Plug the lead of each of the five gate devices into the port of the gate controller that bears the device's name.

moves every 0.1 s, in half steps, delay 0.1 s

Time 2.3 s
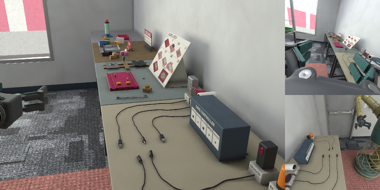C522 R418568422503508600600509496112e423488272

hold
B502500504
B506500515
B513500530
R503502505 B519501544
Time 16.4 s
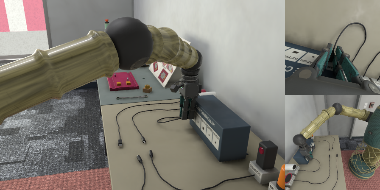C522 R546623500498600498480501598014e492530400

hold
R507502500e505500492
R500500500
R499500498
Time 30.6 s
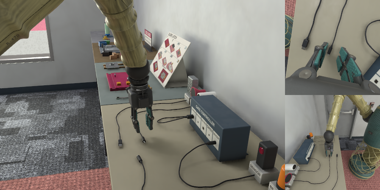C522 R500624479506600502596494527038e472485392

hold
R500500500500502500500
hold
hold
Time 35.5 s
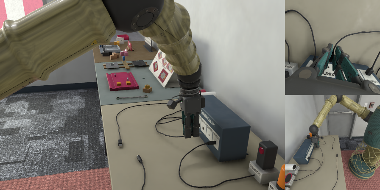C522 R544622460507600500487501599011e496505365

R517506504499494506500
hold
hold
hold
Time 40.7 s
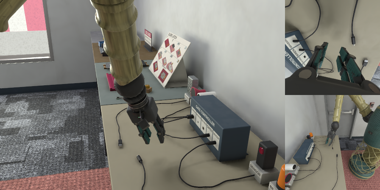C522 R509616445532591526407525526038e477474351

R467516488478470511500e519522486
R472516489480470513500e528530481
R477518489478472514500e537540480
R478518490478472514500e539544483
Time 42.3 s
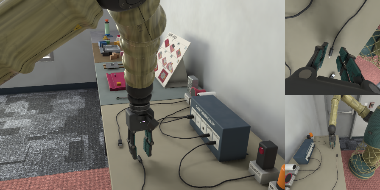C522 R498628441500600499405500469032e492493348

R501536502e512522509
R499524498502500499500e507514507
R500514500
hold
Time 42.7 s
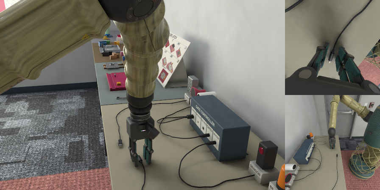C522 R498635441501600499405500468031e494497351

hold
R499500498500500500469
hold
hold
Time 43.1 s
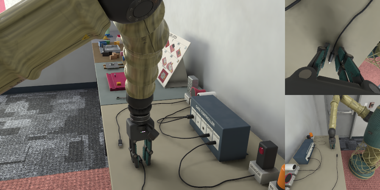C522 R498636441501600499405500468020e494498351

hold
hold
hold
R502480503502504496500
R503460505506510494500
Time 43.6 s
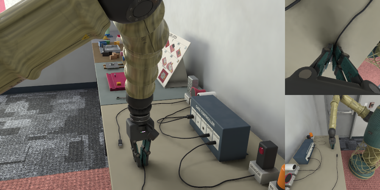C522 R498636441501600499405500468011e494498351

R502454508512518488500
R506460510515524486500e469452495
R509466515518526484500e466452502
R513470518519526486500
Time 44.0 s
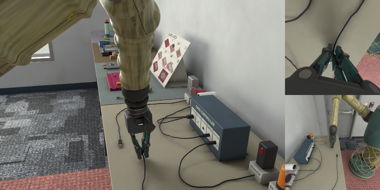C522 R499627442509599507402510481011e489489349

R514472519519528486500
R515472524520528487500
R517476527522528489500
R519480528521528492500e466466533
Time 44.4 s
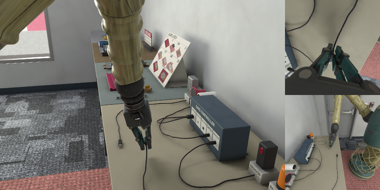C522 R502621447521596518402521503011e480479353

R523482530522528494500e473476533
R525484534522530494500e479484531
R527486537521530496500e490496525
R530488541521530499500
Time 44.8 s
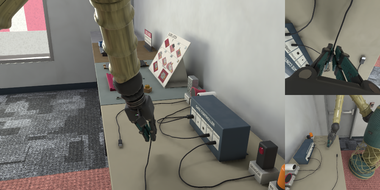C522 R507617453531591528407524527011e474473360

R531492540519530505500
R533496543519532507500
R534498545516532511500
R536500544513532513500
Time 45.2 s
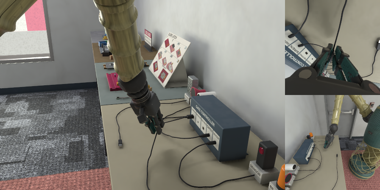C522 R514616462536588532415516551011e476476364

R535502542508532516500e526534515
R537504541506530517500e531542512
R537506538503530520500e534548510
R535508535501530521500e535552511
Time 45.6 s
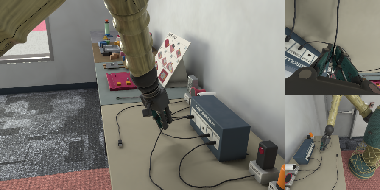C522 R522616471533590530429503570011e481484367

R533508531496528521500e534552514
R532508530495528522500e530554519
R533510527494528520500e526554524
R531512523491526520500e523554530
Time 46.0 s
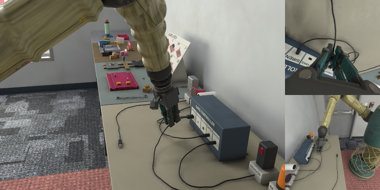C522 R529618479524595521446495584011e489495370

R531510521489526521500
R530510519488526522500
R529512517486526520500
R532512513485526518500
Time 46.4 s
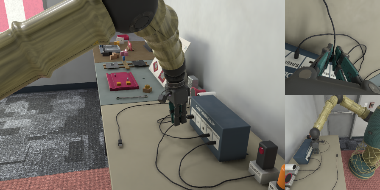C522 R536621483511599510465495594011e493507377

R530512510488520515500
R529510508492512510500
R517506504
R506502501500502500500
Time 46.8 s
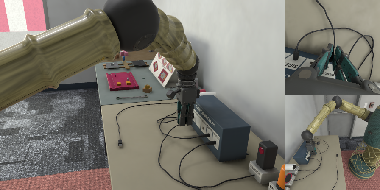C522 R542623486501600500480500598011e494517386

hold
hold
hold
R509502504498500501500
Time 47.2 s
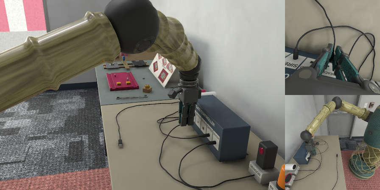C522 R543623486501600500481500598011e494517387

R517502504
R519502505
R518500503
R517498504
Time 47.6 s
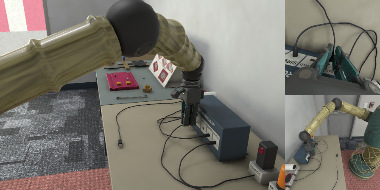C522 R546624487500600499481501598011e494520388

R519498505
R526500505e505520509
R529500506e504518507
R524500504501500497500e502512503
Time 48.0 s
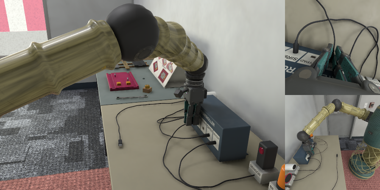C522 R549624487499600498481501598011e495523390

hold
hold
R510500501
R499500498
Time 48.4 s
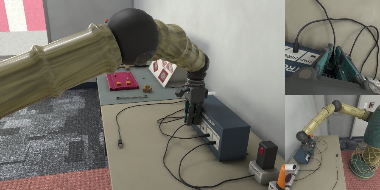C522 R549624487497600498481502598011e495525390

R497500499
R497500499
hold
hold
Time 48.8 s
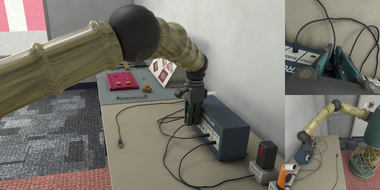C522 R549624487500600499481501598011e495522389

R507500500
R515500502
R521500504
R524500504
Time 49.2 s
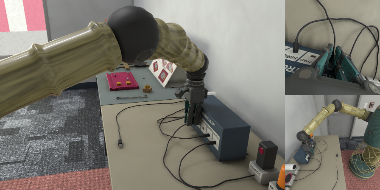C522 R549624487498600498481502598011e495523390

hold
hold
R510500501
R500500500
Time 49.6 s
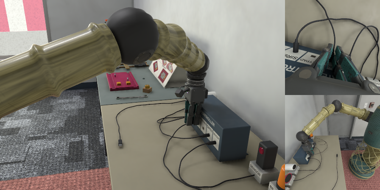C522 R549624487498600498481502598011e495524391

R499500498
R499500498
hold
hold
R507500500
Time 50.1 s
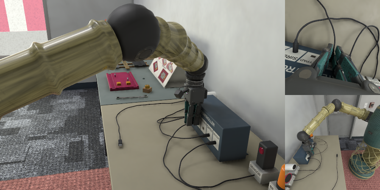C522 R549624487500600499481501598011e495522390

R515500502
R521500504
R524500504
hold
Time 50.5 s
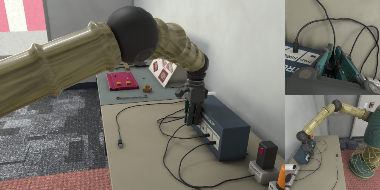C522 R549624487498600498481502598011e495524391

hold
R513500502
R502500499
R499500498
